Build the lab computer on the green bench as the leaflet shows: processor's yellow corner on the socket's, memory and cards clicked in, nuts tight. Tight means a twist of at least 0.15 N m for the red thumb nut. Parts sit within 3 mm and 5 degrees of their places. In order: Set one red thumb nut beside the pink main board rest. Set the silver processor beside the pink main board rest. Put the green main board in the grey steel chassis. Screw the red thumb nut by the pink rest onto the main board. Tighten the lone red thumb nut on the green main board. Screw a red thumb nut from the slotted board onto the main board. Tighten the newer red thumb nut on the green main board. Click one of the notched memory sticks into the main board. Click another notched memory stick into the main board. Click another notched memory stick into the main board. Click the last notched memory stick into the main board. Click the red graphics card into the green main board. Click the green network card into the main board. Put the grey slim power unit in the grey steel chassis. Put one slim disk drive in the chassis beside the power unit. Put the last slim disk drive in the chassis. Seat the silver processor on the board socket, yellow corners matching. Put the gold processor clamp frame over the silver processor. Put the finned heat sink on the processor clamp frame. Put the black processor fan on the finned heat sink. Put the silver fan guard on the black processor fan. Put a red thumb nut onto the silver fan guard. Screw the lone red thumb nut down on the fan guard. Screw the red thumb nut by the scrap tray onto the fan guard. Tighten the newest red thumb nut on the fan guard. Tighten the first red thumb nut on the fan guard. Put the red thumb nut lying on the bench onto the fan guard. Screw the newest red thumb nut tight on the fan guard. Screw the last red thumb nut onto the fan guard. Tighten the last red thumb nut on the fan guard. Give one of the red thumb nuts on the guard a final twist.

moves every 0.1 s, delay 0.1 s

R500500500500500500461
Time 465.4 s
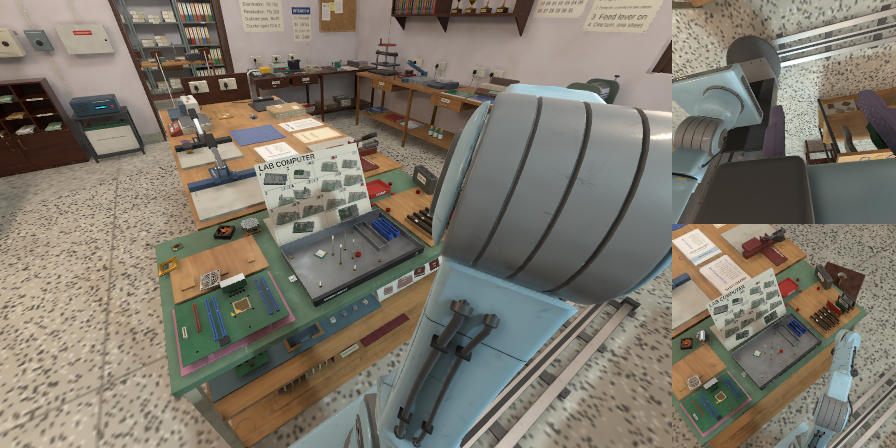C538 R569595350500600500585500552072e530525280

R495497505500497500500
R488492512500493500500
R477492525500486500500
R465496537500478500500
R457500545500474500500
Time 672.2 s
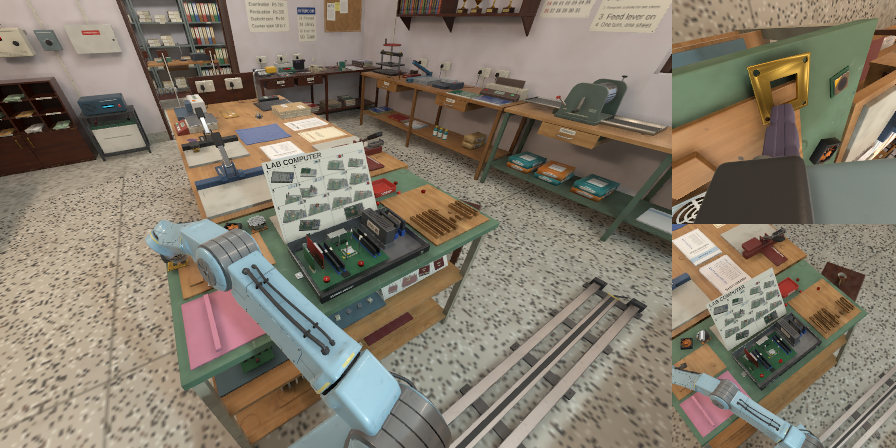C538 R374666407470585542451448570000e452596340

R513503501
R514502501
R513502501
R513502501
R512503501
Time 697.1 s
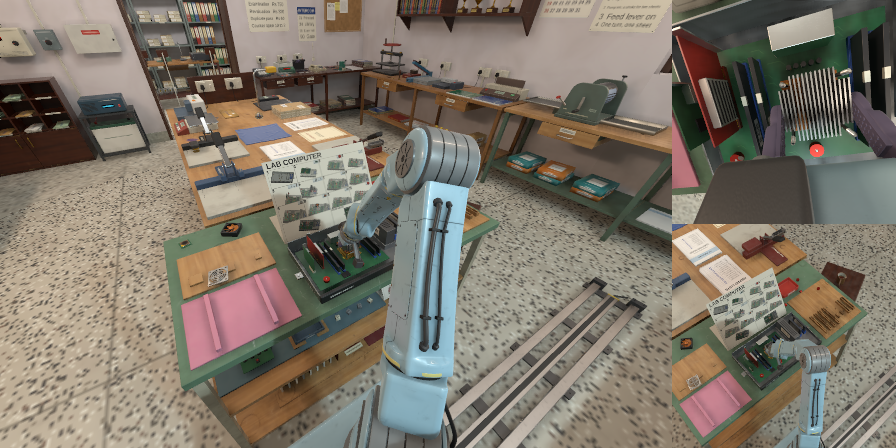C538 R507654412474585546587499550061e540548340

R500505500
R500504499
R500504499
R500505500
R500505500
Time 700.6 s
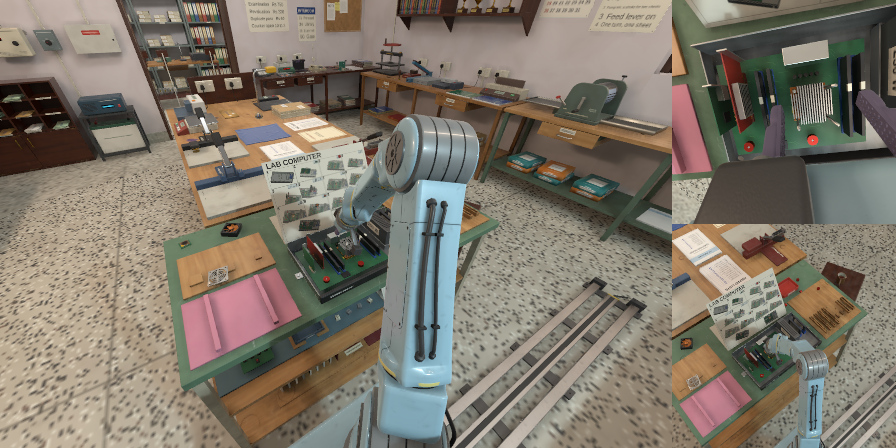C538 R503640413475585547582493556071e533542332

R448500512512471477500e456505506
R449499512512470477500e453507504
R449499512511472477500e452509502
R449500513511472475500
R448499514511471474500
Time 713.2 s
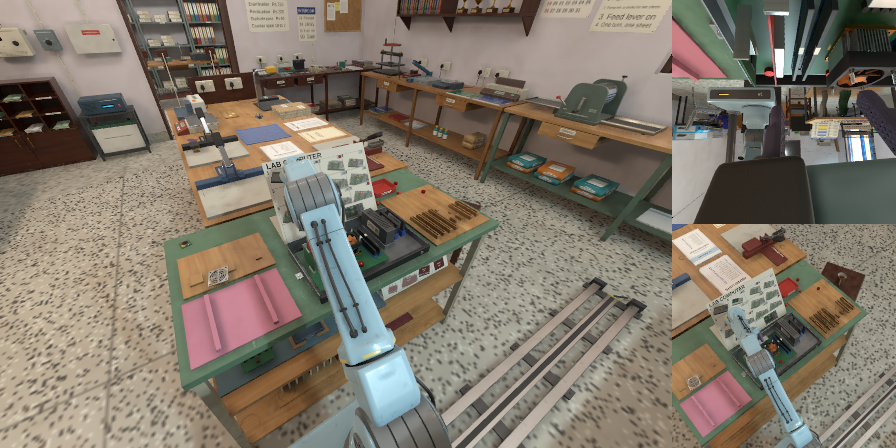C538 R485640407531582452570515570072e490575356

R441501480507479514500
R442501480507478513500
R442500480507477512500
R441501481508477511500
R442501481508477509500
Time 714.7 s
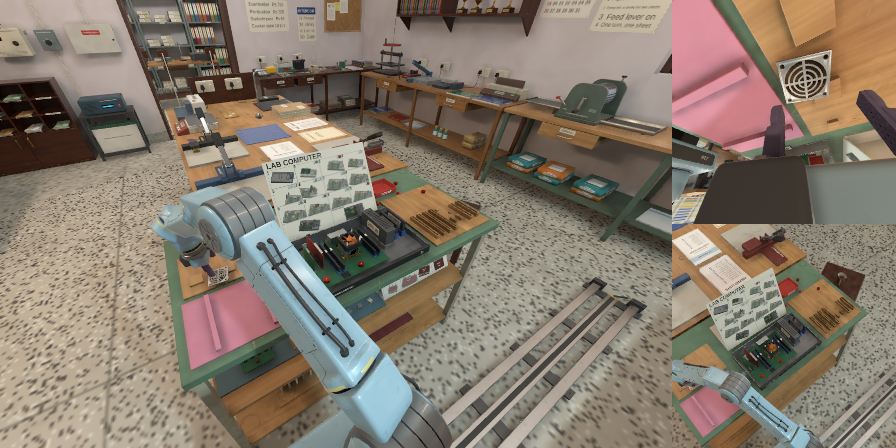C538 R410656382512599508469496595072e463571334

hold
hold
R501507499
R502514498
R503520498
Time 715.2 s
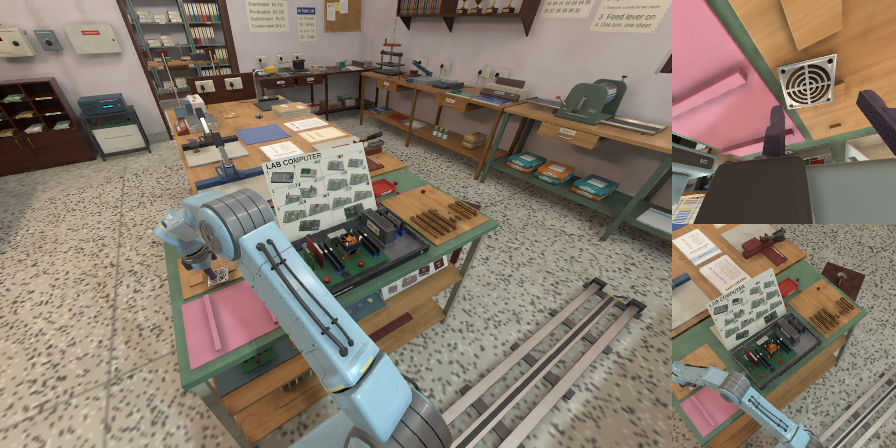C538 R410660381512599508469496595072e462572334

R502521499
R501516501
R500508502
R499502502
R499501502
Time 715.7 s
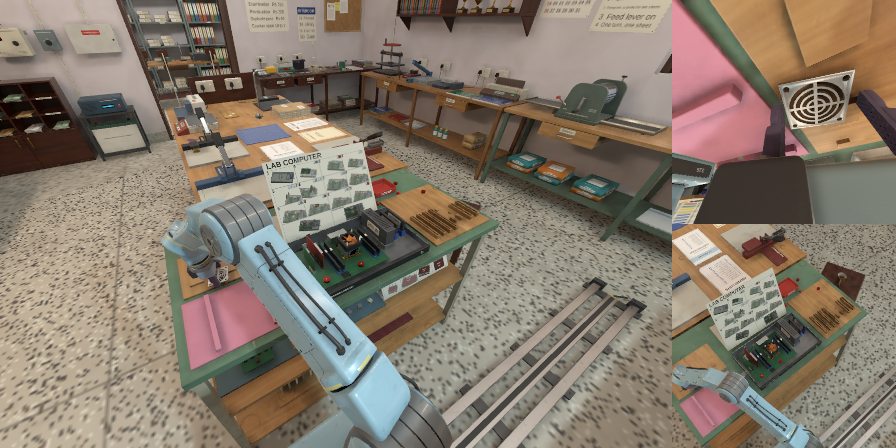C538 R411667382512599508469496595072e461575336

hold
hold
hold
R500500500500500500460
R500500500499500500460
R500500500499500500460
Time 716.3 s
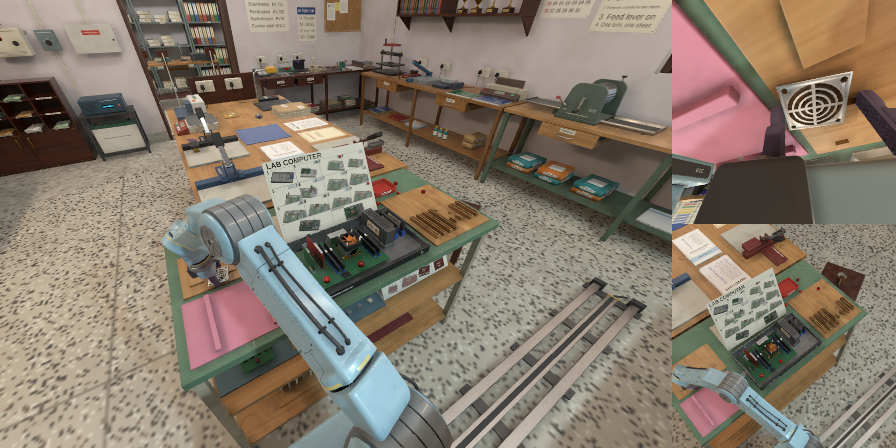C538 R411667382512599508469497595069e461576336

R500500500500500500460
R500500500500500500490
R500500500500500500490
R500500500500500500490
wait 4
R500487500
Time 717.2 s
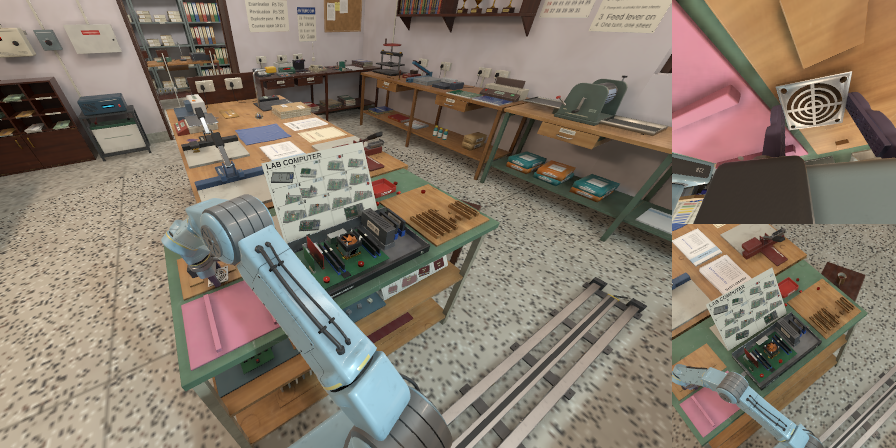C538 R411667382512599507469497595061e461576336

R500472500
R500455500
R503447501500501500500
R517451505501506501500
R533464511501513502500
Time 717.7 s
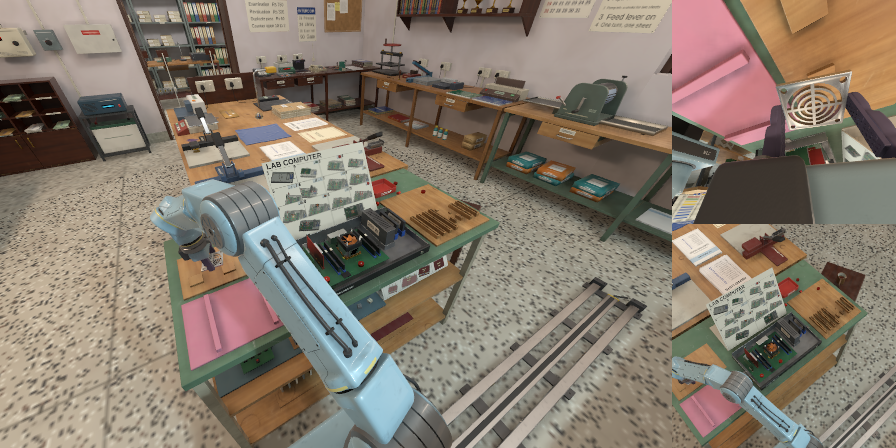C538 R412647382512599508471496596061e465568333

R547481516500519503500
R555494518501522503500
R557500518501523503500
R557499518501523504500
R557499519501523503500
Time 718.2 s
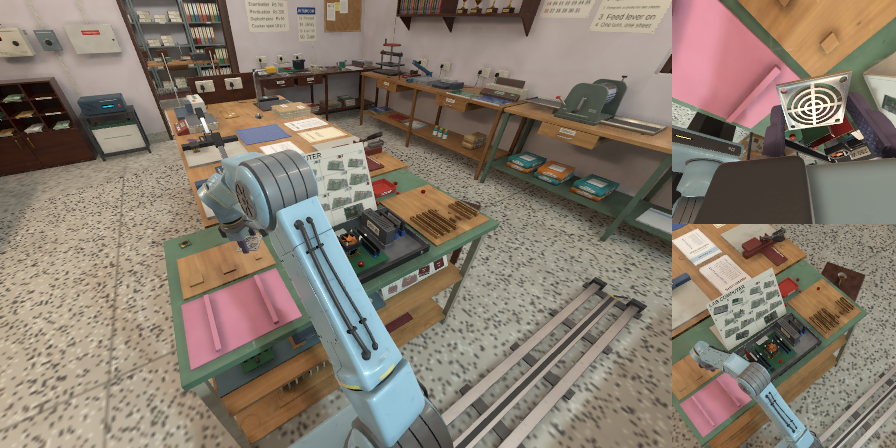C538 R440640391508600505509494599061e481554332

R558500518500523503500
R558500518500523503500
R558500519500523503500
R558500519500523503500
R558500519500523502500
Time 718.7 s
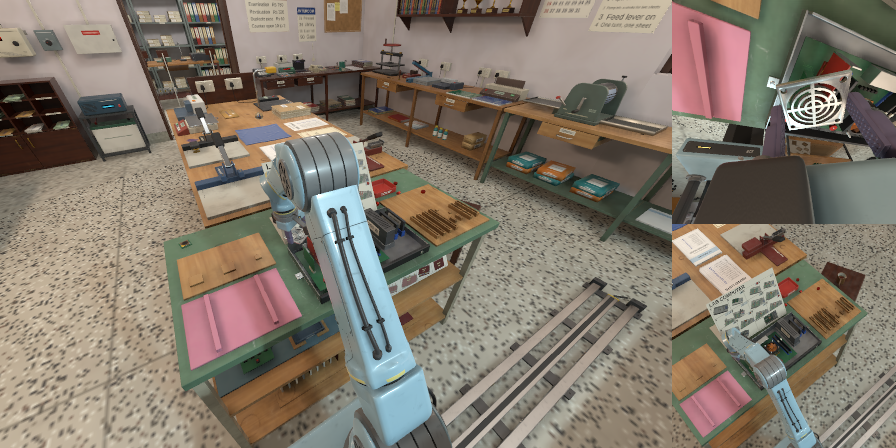C538 R472640401504600503551496586061e496549335

R558499518500523502500e520499507
R556500518499523502500e519502509
R551503516499521502500e518504511
R544507514500517502500
R527513509500511501500
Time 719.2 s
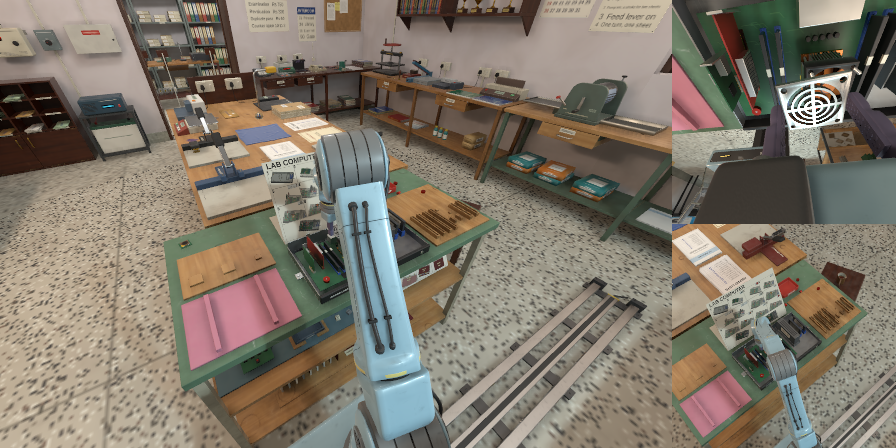C538 R502641410500600501582499557061e508549339

R512516504500505500500
R504510501
R502503500
hold
hold
R499501500
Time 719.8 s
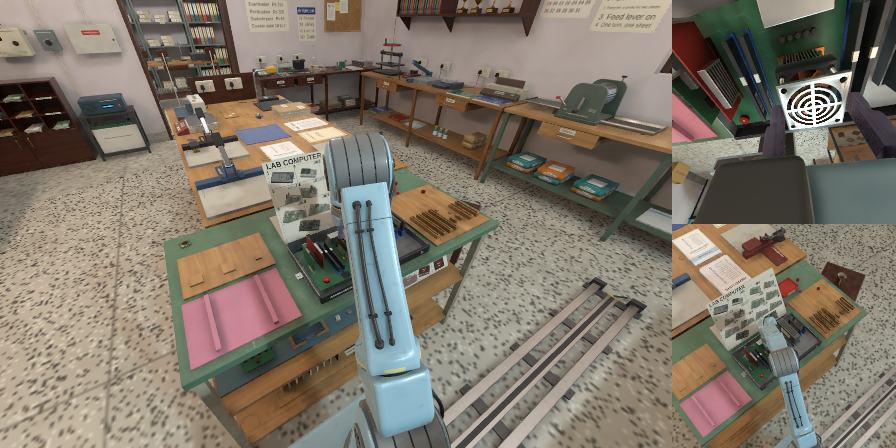C538 R507646412500600501586500551061e511551343

R498502500499501500500
R498504500
R499505500
R500505500
R500505500
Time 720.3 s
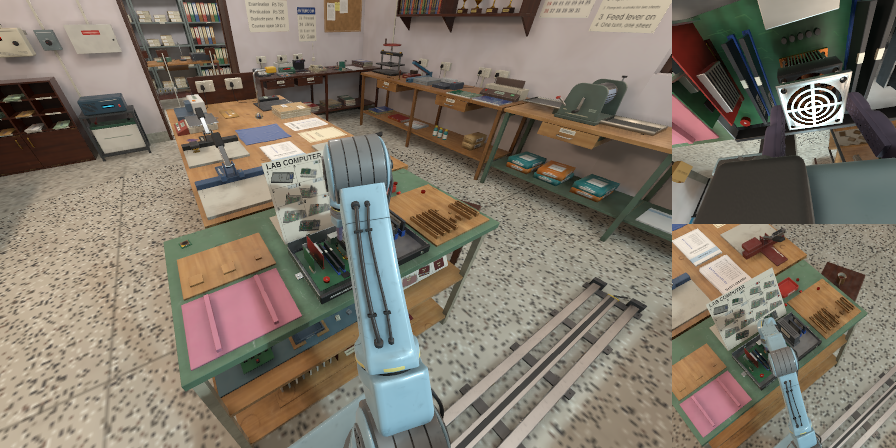C538 R507648412500600500586500550061e510552344

R500506500
R500506500
R501505500
R501505500
R500506500
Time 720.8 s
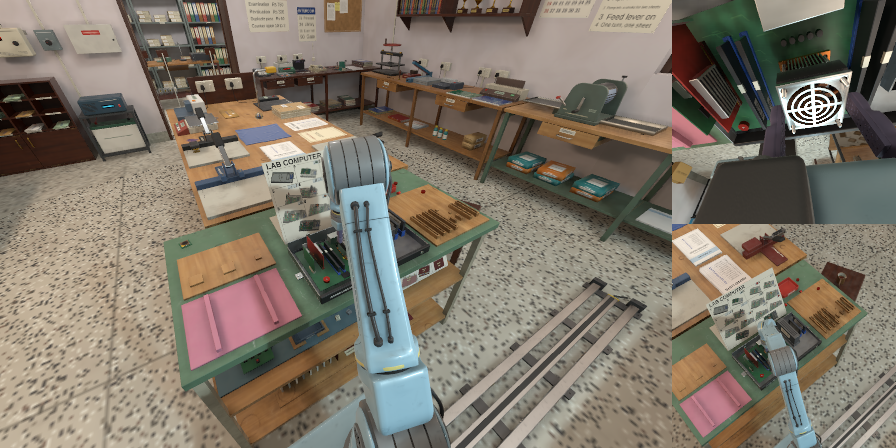C538 R507651412500600500586500550061e510553345

R500506500
R500500500
hold
hold
hold
hold
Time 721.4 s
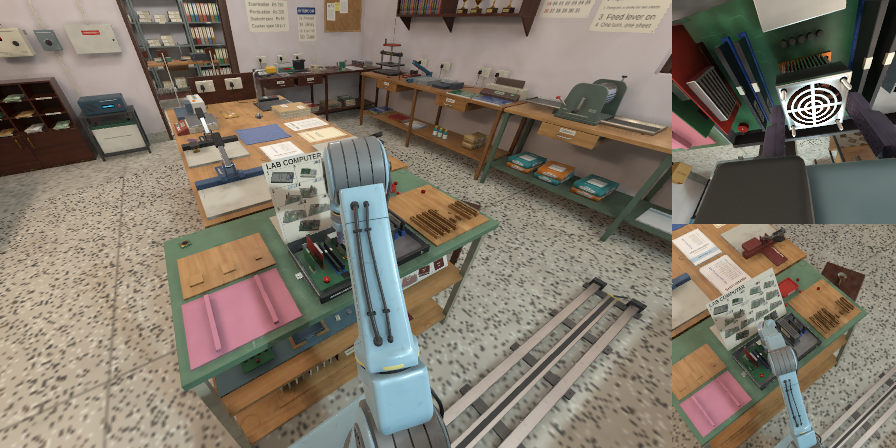C538 R507651412500600500586500550061e510554346

hold
R500500500500500500510
R500500500500500500508
hold
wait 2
R499495499
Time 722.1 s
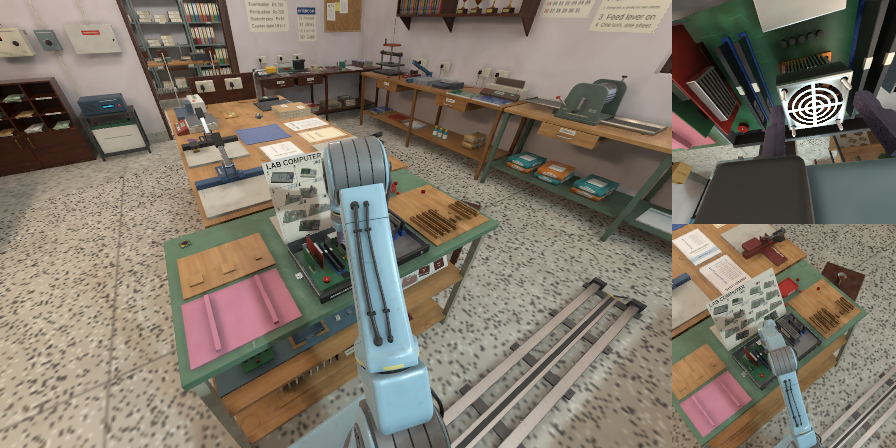C538 R507651412500600500586500550069e510554346

R499489499
R499484500
R500483500
R500487500
hold
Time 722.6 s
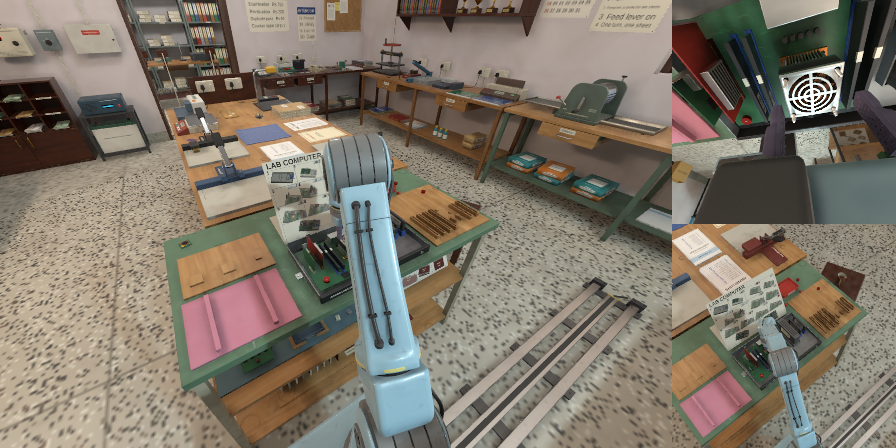C538 R507645412500600500586500550069e511551343

hold
hold
hold
B500497500
B500491500
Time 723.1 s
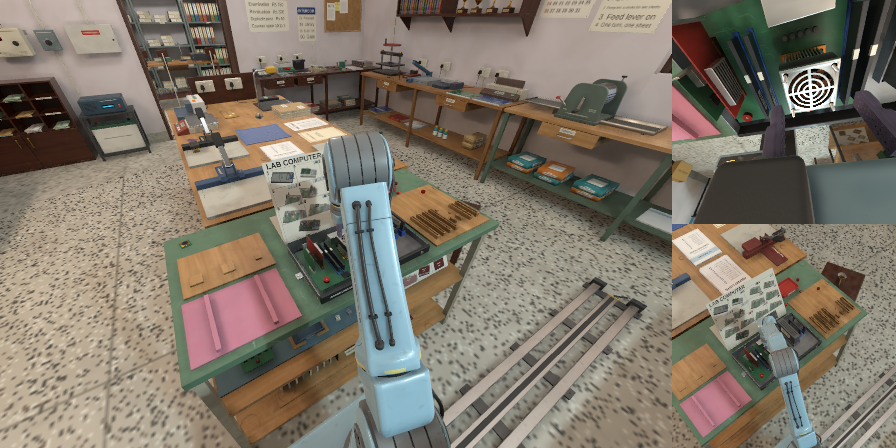C538 R507644412500600500586500550069e511551343

B500483500
B500476500
B499469500
B499463500
B500458500
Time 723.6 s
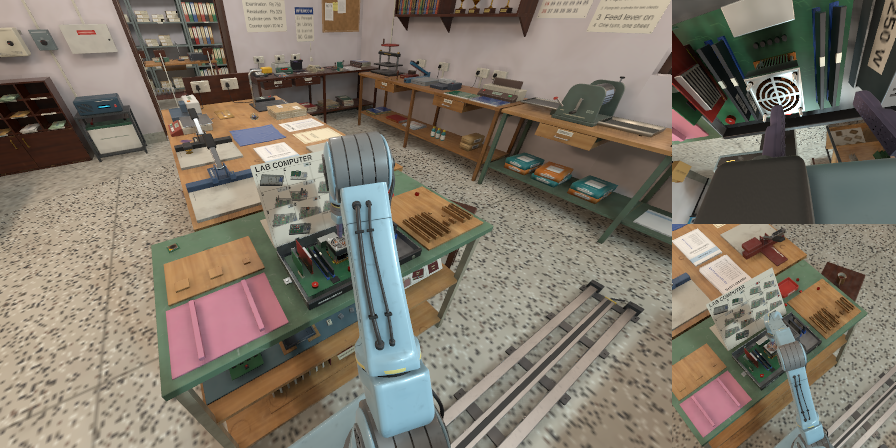C538 R507644412500600500586500550069e509551342

B500453500
B499448500
B499443500
B499440500
B499436500
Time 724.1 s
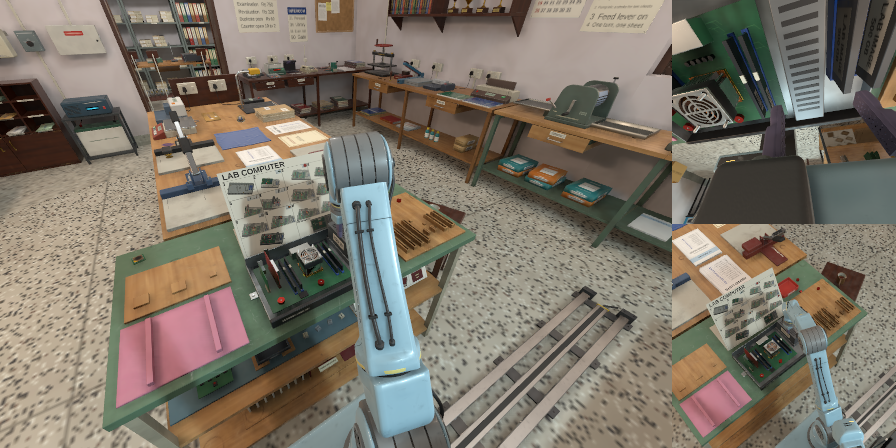C538 R507644412500600500586500550069e508551341

B499434500
B499433500
B499432500
B499432500
B499431501
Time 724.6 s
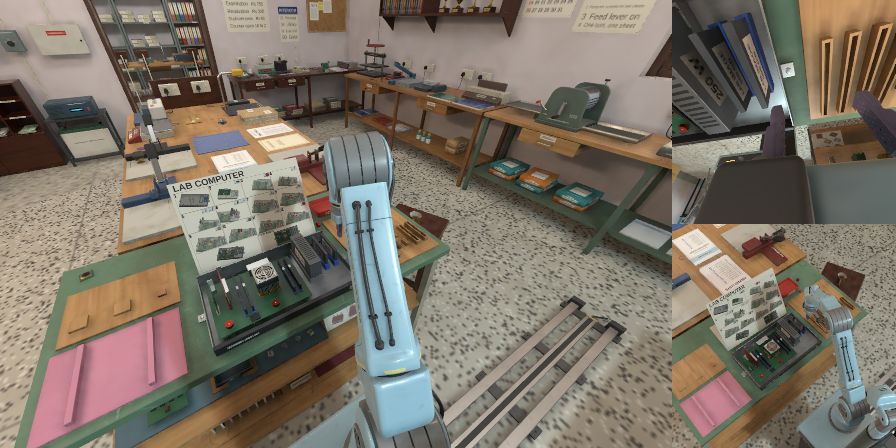C538 R507644412500600500586500550069e507551341

B499433500
B499435500
B499439500
B499442500
B499445500
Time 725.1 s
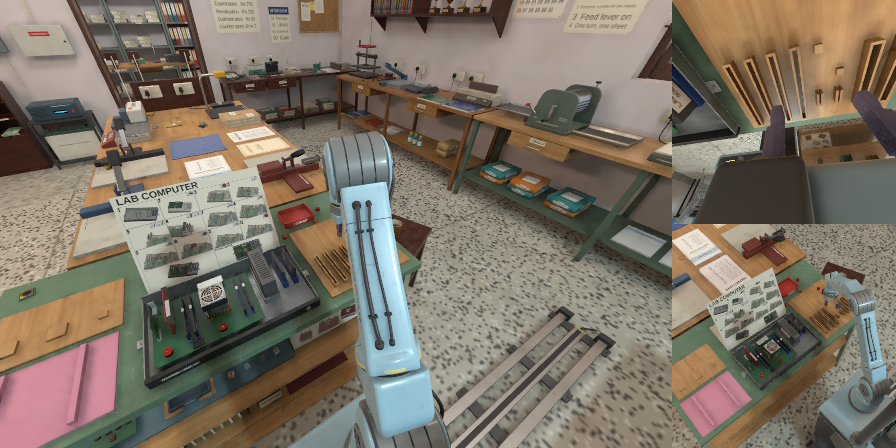C538 R507644412500600500586500550069e508551341

B500449500
B500455500
B499461500
B499467500
B500473500
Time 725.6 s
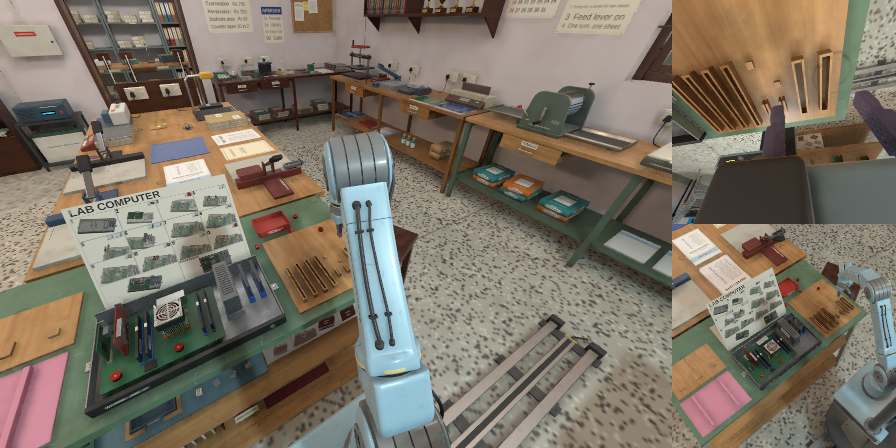C538 R507644412500600500586500550069e509551342

B500480500
B499488500
B500495500
hold
hold
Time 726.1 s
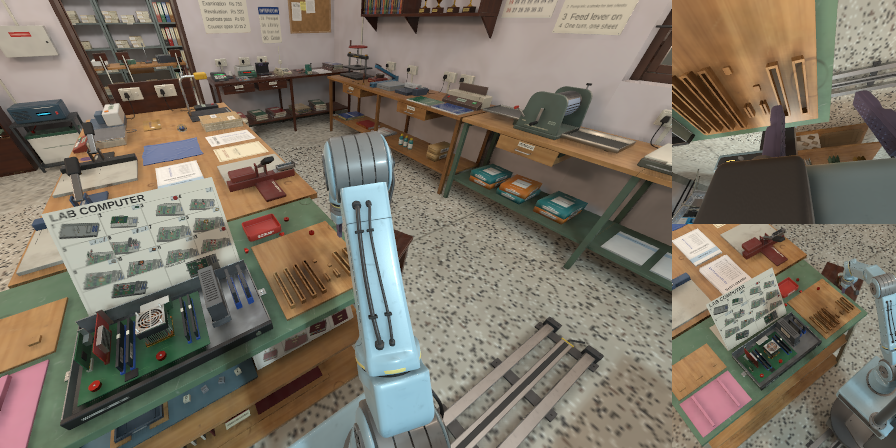C538 R507644412500600500586500550069e511551342

hold
hold
R491495501499495501460
R479491501498488503500
R461493503497479507500
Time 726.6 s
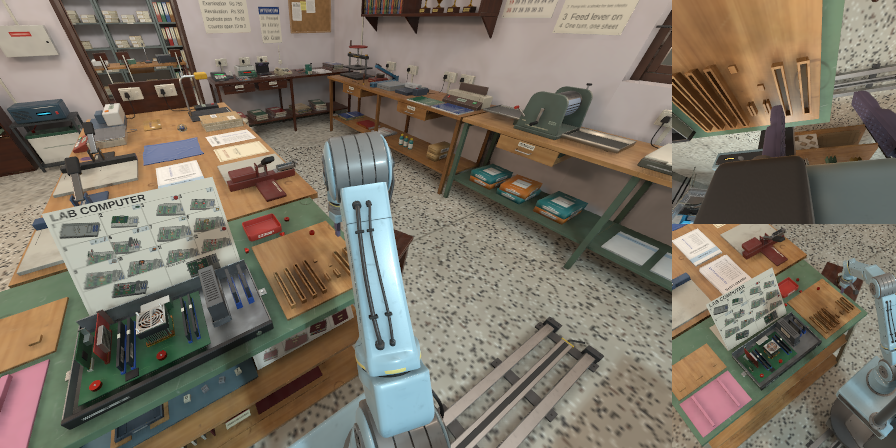C538 R504643412498600499583502555063e511551343

R448498503497471509500
R441501504498467511500
R441500504498468512500
R441500504499468512500
R440500503501468513500
